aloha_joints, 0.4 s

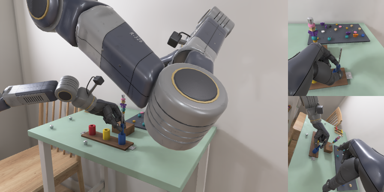R joints 93 62 -72 105 107 -90 -59, 359 -301 243, 6 16 -99, 34 92 17, 72, tips 15 -12 123, 15 106 124, 6 44 74, -10 40 67, -21 39 59. L joints 29 11 -91 100 -19 -58 93, 379 -131 76, 9 -62 -78, -99 -16 2, 7, tips 16 -31 124, 15 -63 126, 7 -44 73, -10 -40 65, -21 -39 58. Torso joints 633. Base. Camera -215 -558 391, 84 47 -26, 49 -87 2
[0.514, 0.188, -1.590, 1.752, -0.326, -1.007, 1.623, 0.07, 0.016, -0.031, 0.124, 0.015, -0.063, 0.126, 0.007, -0.044, 0.073, -0.010, -0.040, 0.065, -0.021, -0.039, 0.058, 1.627, 1.077, -1.258, 1.827, 1.872, -1.575, -1.030, 0.75, 0.015, -0.012, 0.123, 0.015, 0.106, 0.124, 0.006, 0.044, 0.074, -0.010, 0.040, 0.067, -0.021, 0.039, 0.059, 0.633, 0.000, 0.000, 0.000]

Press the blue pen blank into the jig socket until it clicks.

[-0.084, 0.352, -1.263, 1.655, -0.424, -1.447, 1.995, 0.07, 0.015, -0.031, 0.125, 0.015, -0.062, 0.126, 0.007, -0.043, 0.074, -0.010, -0.040, 0.066, -0.022, -0.039, 0.060, 1.627, 1.076, -1.259, 1.826, 1.872, -1.574, -1.031, 0.75, 0.015, -0.012, 0.123, 0.015, 0.106, 0.124, 0.006, 0.043, 0.075, -0.010, 0.040, 0.067, -0.021, 0.039, 0.060, 0.634, 0.000, 0.000, 0.000]
